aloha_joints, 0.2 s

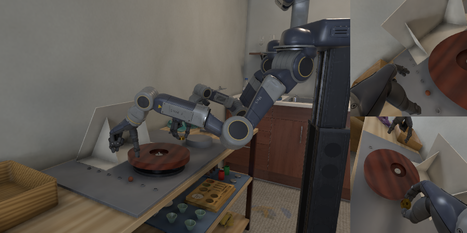R joints 28 40 -68 96 28 -75 18, 498 -24 117, -1 -2 -100, 85 52 -2, 25, tips 15 26 124, 23 66 125, 6 66 125, -10 43 56, -22 41 51. L joints 36 51 -38 64 42 -71 -21, 642 299 137, 0 0 -100, -95 32 0, 92, tips 15 7 124, 24 -101 126, 6 -101 125, -10 -40 66, -22 -39 60. Torso joints 650. Base. Camera 269 1132 455, 22 -96 -20, -97 -22 1
[0.632, 0.886, -0.655, 1.109, 0.738, -1.237, -0.366, 0.96, 0.015, 0.007, 0.124, 0.024, -0.101, 0.126, 0.006, -0.101, 0.125, -0.010, -0.040, 0.066, -0.022, -0.039, 0.060, 0.483, 0.699, -1.191, 1.683, 0.487, -1.301, 0.306, 0.26, 0.015, 0.026, 0.124, 0.023, 0.066, 0.125, 0.006, 0.066, 0.125, -0.010, 0.043, 0.056, -0.022, 0.041, 0.051, 0.650, 0.000, 0.000, 0.000]

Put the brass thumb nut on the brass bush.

[0.632, 0.885, -0.655, 1.109, 0.739, -1.236, -0.367, 0.97, 0.015, 0.007, 0.124, 0.024, -0.100, 0.126, 0.006, -0.101, 0.125, -0.010, -0.041, 0.066, -0.021, -0.039, 0.059, 0.340, 0.836, -1.150, 1.465, 0.755, -1.161, 0.025, 0.10, 0.015, 0.035, 0.123, 0.023, 0.062, 0.124, 0.006, 0.062, 0.124, -0.010, 0.043, 0.056, -0.022, 0.041, 0.052, 0.651, 0.000, 0.000, 0.000]
